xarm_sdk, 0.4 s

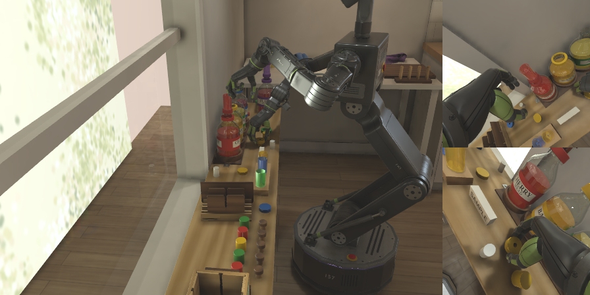R 384 206 34, -1 0 -100, 65 76 0, 37, tips 15 19 124, 24 70 125, 6 71 125, -10 40 66, -21 39 59. L 375 398 304, 1 -2 -100, -99 -16 -1, 56, tips 15 -11 124, 23 -82 126, 6 -82 125, -10 -41 63, -21 -38 58. Base. Camera -291 1777 825, 44 -79 -44, -88 -47 -4
right.set_servo_cartesian([383.7, 206.0, 34.0, -179.9, -0.6, 139.8])
right.set_gripper_position(324)
right.move_thumb(15.2, 19.1, 124.3)
right.move_index(23.5, 70.2, 125.3)
right.move_middle(6.2, 71.1, 125.4)
right.move_ring(-9.7, 39.9, 65.6)
right.move_little(-21.3, 39.2, 59.1)
left.set_servo_cartesian([375.4, 397.6, 303.7, -179.4, -1.1, -80.9])
left.set_gripper_position(496)
left.move_thumb(15.1, -11.3, 124.3)
left.move_index(23.3, -82.4, 125.5)
left.move_middle(6.4, -82.1, 124.9)
left.move_ring(-9.9, -40.7, 63.3)
left.move_little(-21.3, -38.4, 58.2)
base.move(0.0, 0.0, 0.0)

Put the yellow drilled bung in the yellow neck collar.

right.set_servo_cartesian([380.1, 204.9, 107.5, -182.4, -0.5, 139.1])
right.set_gripper_position(183)
right.move_thumb(16.1, 37.3, 120.5)
right.move_index(22.7, 62.2, 123.5)
right.move_middle(6.2, 62.2, 122.6)
right.move_ring(-9.7, 39.9, 60.1)
right.move_little(-20.1, 39.4, 55.4)
left.set_servo_cartesian([317.2, 414.2, 223.3, -179.5, -1.1, -92.2])
left.set_gripper_position(495)
left.move_thumb(15.0, -10.9, 124.5)
left.move_index(23.3, -82.4, 125.6)
left.move_middle(5.6, -81.9, 124.8)
left.move_ring(-9.9, -40.7, 65.7)
left.move_little(-21.3, -38.9, 59.2)
base.move(0.0, 0.1, 0.0)
